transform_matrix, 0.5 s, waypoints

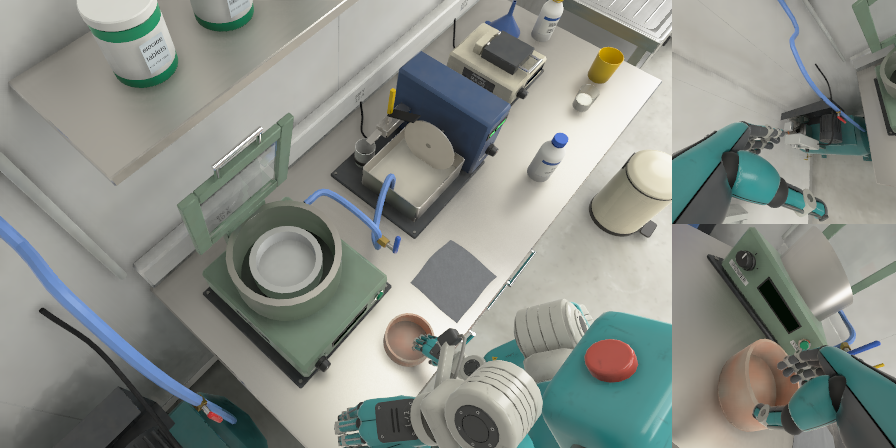R 131 -222 85, 15 -15 -98, 69 -69 21, 37, tips 10 7 82, 14 55 83, 3 55 83, -8 55 80, -18 56 72. L 299 -36 662, 0 0 -100, -100 0 0, 63, tips 10 8 81, 14 -69 82, 3 -70 83, -8 -70 80, -19 -69 68. Camera 347 14 1209, -3 -46 -89, -100 5 0
right matrix: 0.707 0.691 0.151 0.131 0.707 -0.690 -0.152 -0.222 -0.001 0.214 -0.977 0.085; gripper: 0.037; thumb: 0.010 0.007 0.082; index: 0.014 0.055 0.083; middle: 0.003 0.055 0.083; ring: -0.008 0.055 0.080; little: -0.018 0.056 0.072
left matrix: 0.003 -1.000 -0.002 0.299 -1.000 -0.003 0.001 -0.036 -0.001 0.002 -1.000 0.662; gripper: 0.063; thumb: 0.010 0.008 0.081; index: 0.014 -0.069 0.082; middle: 0.003 -0.070 0.083; ring: -0.008 -0.070 0.080; little: -0.019 -0.069 0.068

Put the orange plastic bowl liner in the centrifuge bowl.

right matrix: 0.707 0.693 0.144 0.132 0.708 -0.692 -0.141 -0.220 0.002 0.201 -0.979 0.043; gripper: 0.019; thumb: 0.010 0.015 0.082; index: 0.014 0.044 0.083; middle: 0.003 0.045 0.083; ring: -0.008 0.045 0.080; little: -0.018 0.045 0.072
